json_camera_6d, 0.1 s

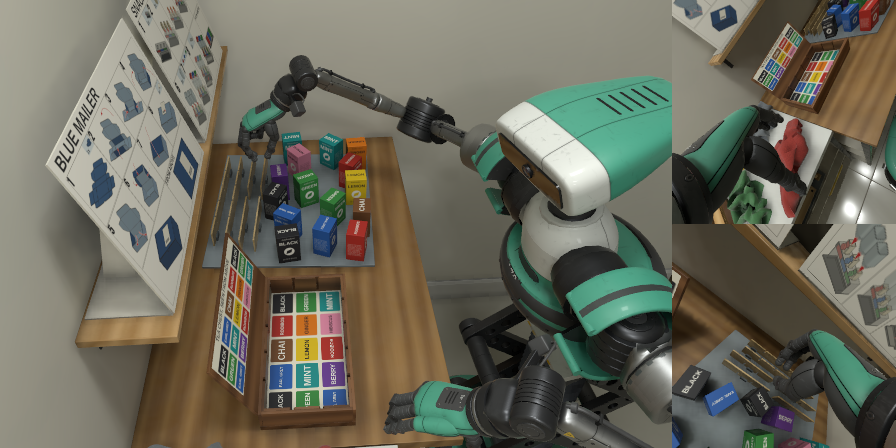R -176 -162 1343, -2 74 67, -99 6 -9, 15, tips 15 32 124, 23 61 125, 6 62 125, -10 40 66, -21 39 60. L 145 296 826, 1 73 68, 85 36 -39, 96, tips 15 12 123, 21 -106 124, 4 -106 125, -13 -107 122, -28 -104 102. Base. Camera 1026, -1 -74 -68
{"right": {"position": [-0.176, -0.162, 1.343], "rotation": [0.106, 0.671, -0.734, -0.994, 0.057, -0.091], "gripper": 0.015, "thumb": [0.015, 0.032, 0.124], "index": [0.023, 0.061, 0.125], "middle": [0.006, 0.062, 0.125], "ring": [-0.010, 0.040, 0.066], "little": [-0.021, 0.039, 0.060]}, "left": {"position": [0.145, 0.296, 0.826], "rotation": [0.527, -0.581, 0.621, 0.850, 0.355, -0.389], "gripper": 0.096, "thumb": [0.015, 0.012, 0.123], "index": [0.021, -0.106, 0.124], "middle": [0.004, -0.106, 0.125], "ring": [-0.013, -0.107, 0.122], "little": [-0.028, -0.104, 0.102]}, "base": [0.000, 0.000, 0.000]}

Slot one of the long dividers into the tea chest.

{"right": {"position": [-0.210, -0.148, 1.390], "rotation": [0.071, 0.672, -0.737, -0.996, 0.008, -0.089], "gripper": 0.015, "thumb": [0.015, 0.032, 0.124], "index": [0.023, 0.062, 0.126], "middle": [0.006, 0.062, 0.125], "ring": [-0.010, 0.041, 0.066], "little": [-0.021, 0.039, 0.059]}, "left": {"position": [0.145, 0.297, 0.826], "rotation": [0.527, -0.581, 0.620, 0.850, 0.355, -0.390], "gripper": 0.096, "thumb": [0.015, 0.012, 0.123], "index": [0.021, -0.106, 0.124], "middle": [0.004, -0.106, 0.125], "ring": [-0.013, -0.107, 0.122], "little": [-0.028, -0.104, 0.102]}, "base": [0.000, 0.000, 0.000]}
